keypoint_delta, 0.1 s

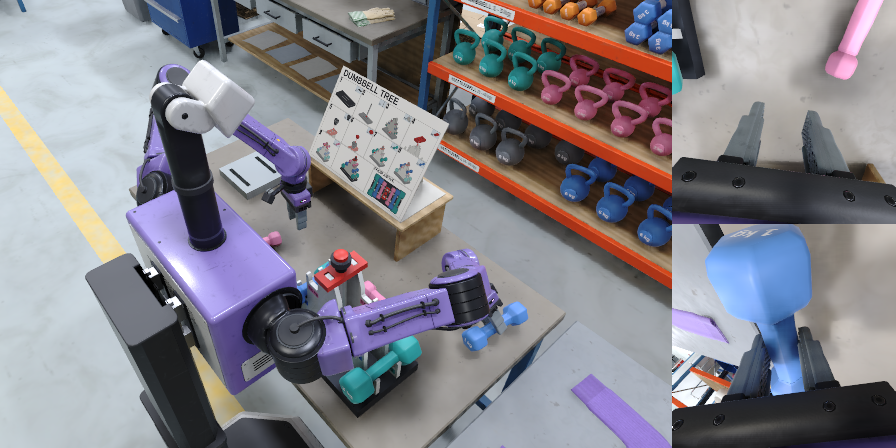R 396 1114 777, 51 83 -23, -46 49 73, 31. L -119 1029 1082, 0 100 -1, -50 1 87, 41. Base. Camera 1181, -1 70 72, 100 1 0

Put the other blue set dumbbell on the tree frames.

R490482501475508485501492467 L499500500 B500500500
